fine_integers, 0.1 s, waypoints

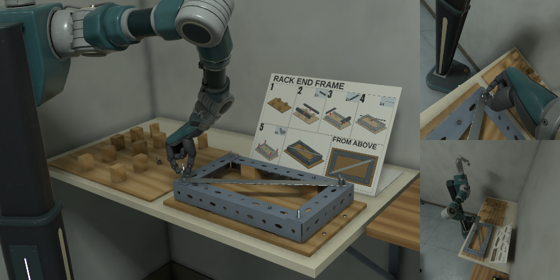R 126 -335 92, -1 0 -100, 20 98 0, 5, tips 15 32 125, 16 60 126, 6 44 67, -10 42 60, -22 40 55. Base. Camera -1122 -646 633, 92 17 -34, 15 -99 -7
12619,-33523,9192,-3173,-31199,22,530,1499,3200,12460,1576,6033,12585,615,4427,6743,-964,4168,6024,-2155,3990,5457,0,0,0

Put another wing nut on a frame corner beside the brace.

12651,-33318,8996,-3171,-31205,25,0,1512,3680,12358,1578,5582,12452,603,4436,6675,-969,4181,6029,-2131,3989,5460,-10,-1,-2
